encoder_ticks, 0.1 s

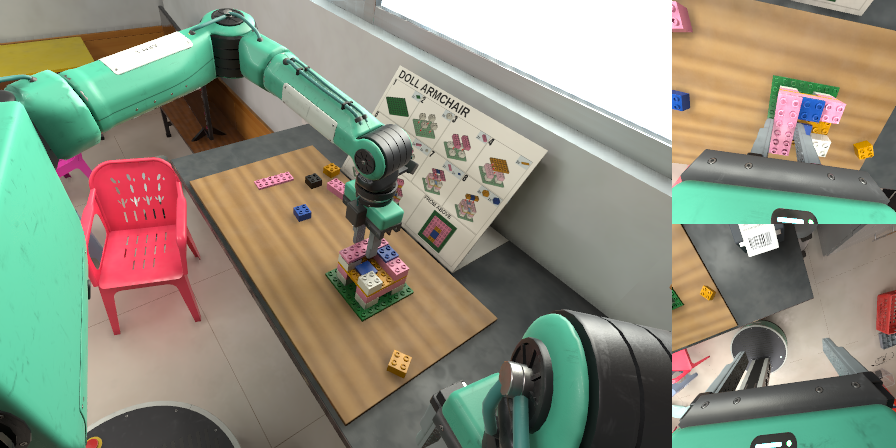R joints 114 69 -90 122 -71 104 -125, 442 -335 268, 0 0 -100, 0 -100 0, 110. L joints 98 29 -101 99 95 -81 79, 584 95 98, 1 1 -100, 18 -98 0, 31. Torso joints 607. Base. Camera 288 -346 642, 34 64 -69, 92 -39 8
3346,2833,1019,3434,1243,3229,627,110,3160,2380,894,3172,3127,1121,2946,31,607,0,0,2048

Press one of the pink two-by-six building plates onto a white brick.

3345,2831,1018,3431,1242,3229,626,110,3150,2374,886,3166,3119,1123,2947,0,606,0,0,2048
